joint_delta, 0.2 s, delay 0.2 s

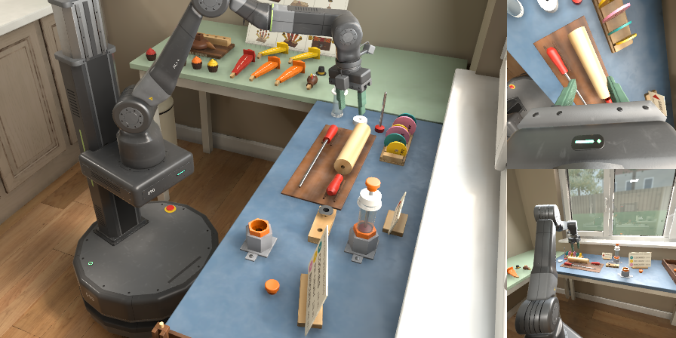R joints -37 42 52 0 76 -48, 620 334 161, 14 10 -98, 99 -10 13, 58. Torso joints 284. Camera 1196 -822 852, -51 63 -58, 78 63 0

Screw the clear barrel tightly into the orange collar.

R419526437504570393500
